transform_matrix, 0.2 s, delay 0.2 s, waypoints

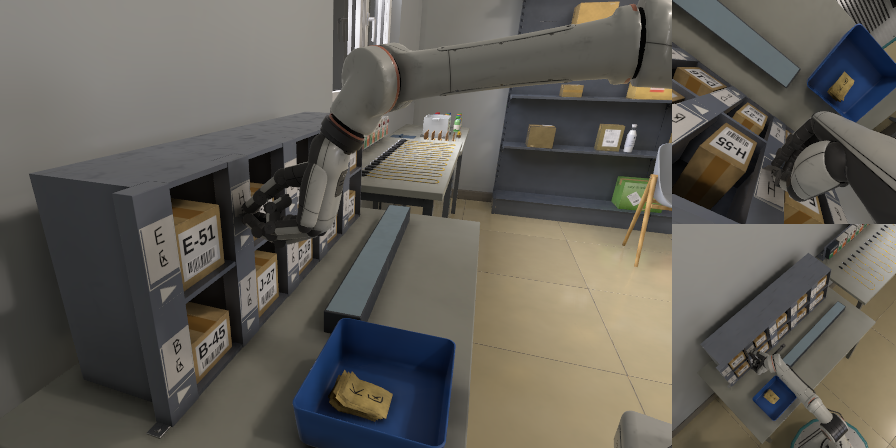R 767 108 259, 91 26 -33, -34 0 -94, 0, tips 21 55 176, 34 74 178, 9 73 177, -14 57 91, -30 55 83. Base. Camera 326 580 485, 48 -80 -36, -85 -52 1
matrix: 0.241 -0.341 0.909 0.767 -0.967 -0.001 0.256 0.108 -0.087 -0.940 -0.330 0.259; gripper: 0.000; thumb: 0.021 0.055 0.176; index: 0.034 0.074 0.178; middle: 0.009 0.073 0.177; ring: -0.014 0.057 0.091; little: -0.030 0.055 0.083
base: 0.000 0.000 0.000

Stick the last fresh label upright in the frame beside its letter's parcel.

matrix: 0.242 -0.335 0.911 0.772 -0.965 0.011 0.261 0.111 -0.098 -0.942 -0.321 0.260; thumb: 0.021 0.056 0.177; index: 0.033 0.074 0.177; ring: -0.014 0.057 0.092
base: 0.000 -0.001 0.000
